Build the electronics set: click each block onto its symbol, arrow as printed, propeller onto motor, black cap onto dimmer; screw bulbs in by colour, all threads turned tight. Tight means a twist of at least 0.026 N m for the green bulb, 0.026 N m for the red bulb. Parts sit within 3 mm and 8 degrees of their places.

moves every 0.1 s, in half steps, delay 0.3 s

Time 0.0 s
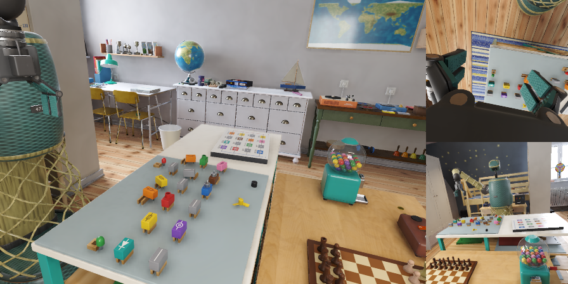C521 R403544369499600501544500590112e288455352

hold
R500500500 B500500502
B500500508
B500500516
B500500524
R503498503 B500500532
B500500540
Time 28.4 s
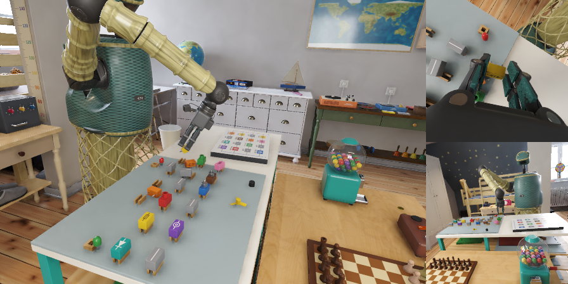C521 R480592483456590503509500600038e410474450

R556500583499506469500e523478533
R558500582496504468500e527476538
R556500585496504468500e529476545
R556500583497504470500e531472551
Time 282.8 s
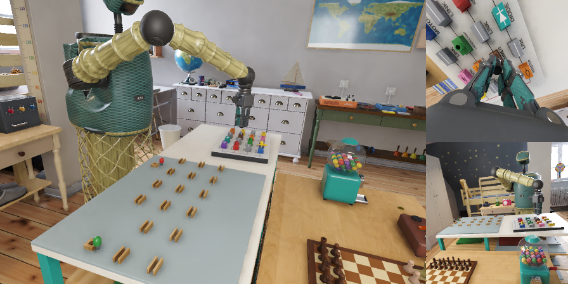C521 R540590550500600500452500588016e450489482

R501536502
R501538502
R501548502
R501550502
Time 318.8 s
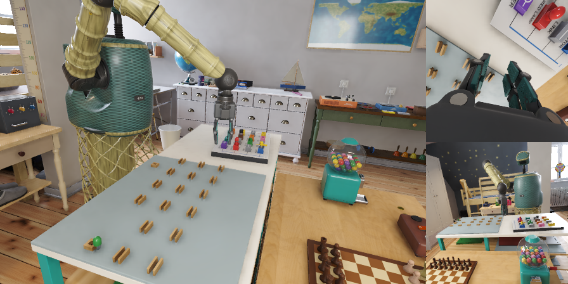C521 R511588479500600501600500506038e413463461

R444502402500454500500e424528444
R442500403500454500500e423528449
R443498405498454501500e424530453
R445500404498454501500e427532456
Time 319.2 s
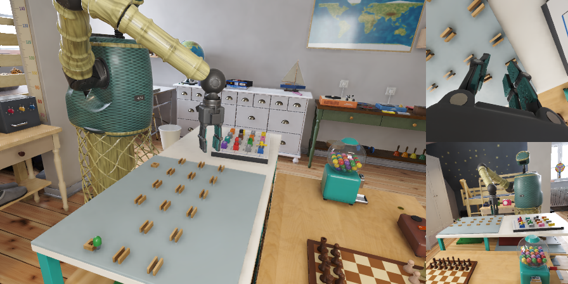C521 R499588457499600500592501540038e396468446

R444500402498454501500e428534460
R444498402498454501500e430534464
R444498402498454501500e433534469
R445500404498454501500e437534472
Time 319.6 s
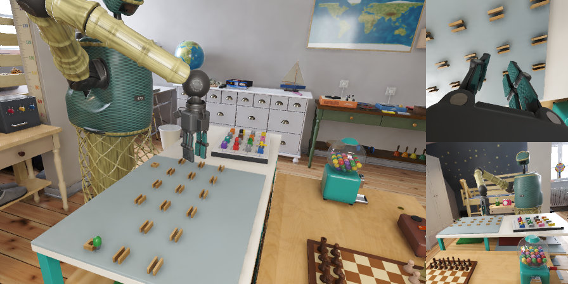C521 R486588436500600500572500569038e379475435

R445500404501454502500e440536475
R444500402500454500500e443534478
R442500403498454501500e446532481
R443498405498454501500e451532484
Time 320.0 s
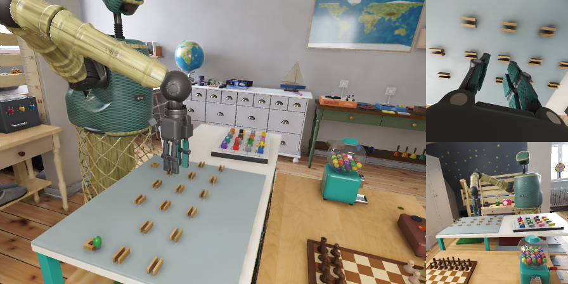C521 R472588412500600500540500592038e360485426

R445498404498452501500e456532487
R445500404498452501500e460532487
R445500404498454501500e465530490
R445502404498456501500e472530490
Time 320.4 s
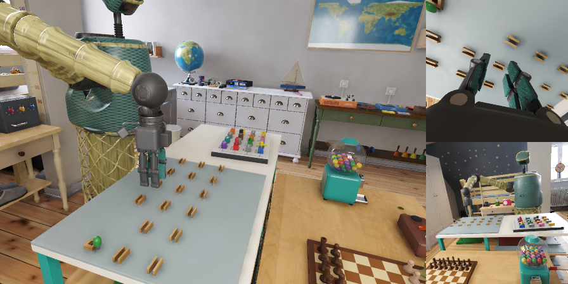C521 R459588391500600500506500600038e349492423

R445506406498456501500e478530490
R451514417498462501500e485526492
R460522433498468501500e493528492
R477526461498478501500
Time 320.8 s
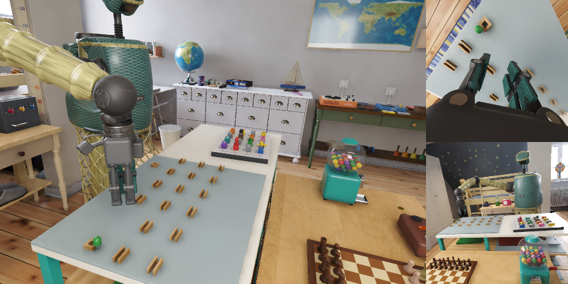C521 R449588372500600500476500597038e343498421

R490522482498488501500
R499512496
R501502502500498500500
hold
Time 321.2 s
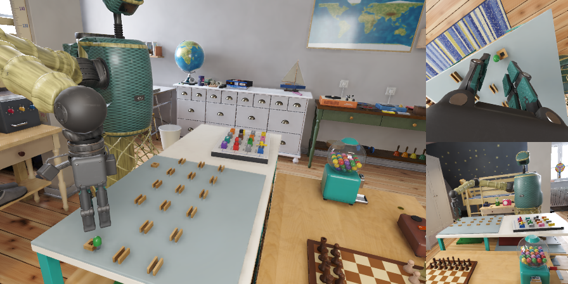C521 R440593358500600500454500589038e341503419

hold
R503498501
hold
R503496503
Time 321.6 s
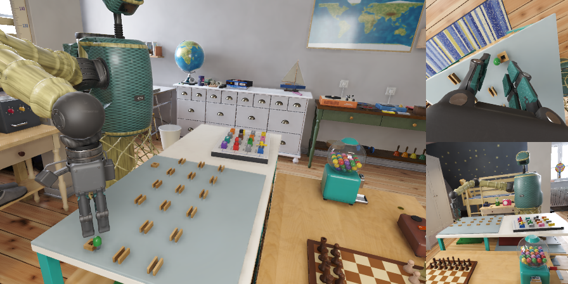C521 R439594357500600500451500587038e341504419

hold
hold
hold
hold
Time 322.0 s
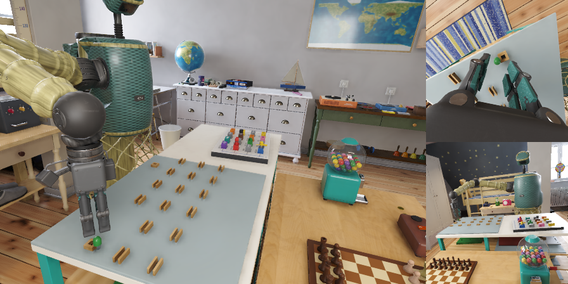C521 R440594357500600500451500587038e341504419

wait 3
R497518499
R497536499498500501500
R497546499
R498544501
R499532503
R501518502e501516496
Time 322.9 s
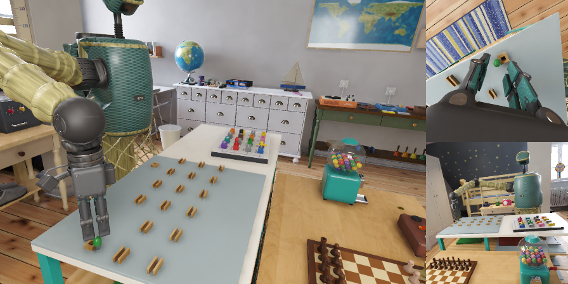C521 R439598357500600500451500587038e342505419

Re499508498
hold
hold
R501498502500500500471
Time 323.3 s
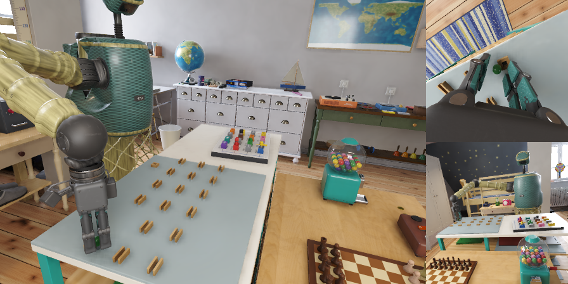C521 R439606357500600500451500587038e343509418

hold
hold
hold
hold
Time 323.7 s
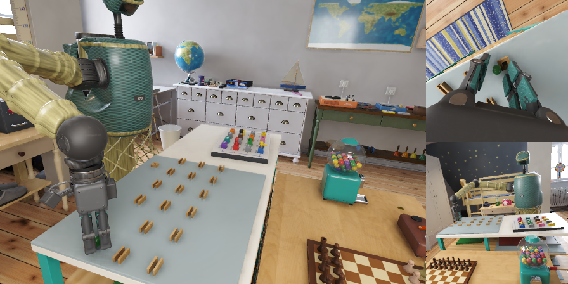C521 R439605357500600500451500587028e343508418

hold
R501482502
R501460504
R506430511500498500500
R514412523500494500500e490470507
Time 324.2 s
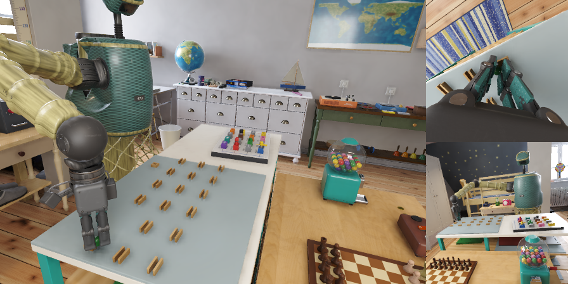C521 R439606357500600500451500587013e343508418

R530418547501486502500e495468510
R543440570501480502500e505470509
R554466584500474500500e514476506
R558486591500468500500e520482504
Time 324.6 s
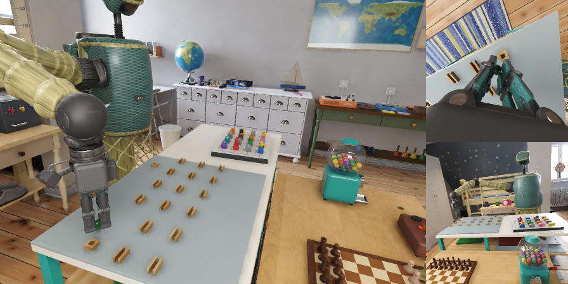C521 R441590360500600499449501586013e341501420

R559496593500464500500e528486504
R561498594502462499500e533488504
R559498595502462499500e535490504
R559498595500462500500e539488504
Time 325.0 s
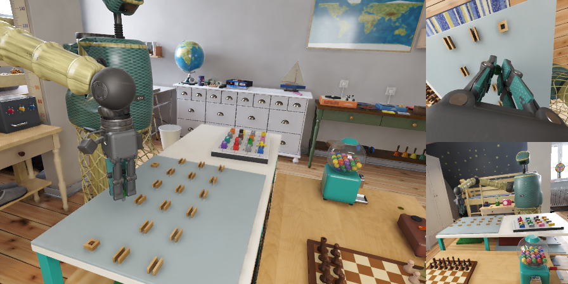C521 R453584378500600499431501573013e345496421

R559500593500462500500e544490505
R561500594502462499500e548492506
R561500594502462499500e550492507
R559498595500462500500e553492508
